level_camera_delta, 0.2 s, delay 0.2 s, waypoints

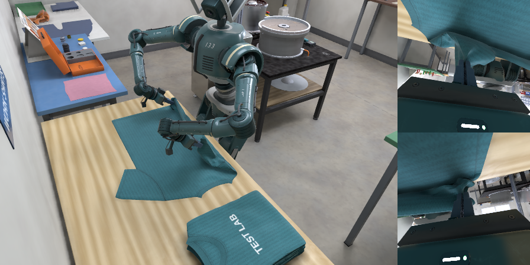R -138 891 1425, 69 61 38, -49 0 87, 3. L 20 835 992, 62 70 35, -49 0 87, 3. Base. Camera 1751, 1 61 79, 100 -2 0

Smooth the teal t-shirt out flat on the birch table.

R496510496505499489498 L485535490507501490497 B500500500
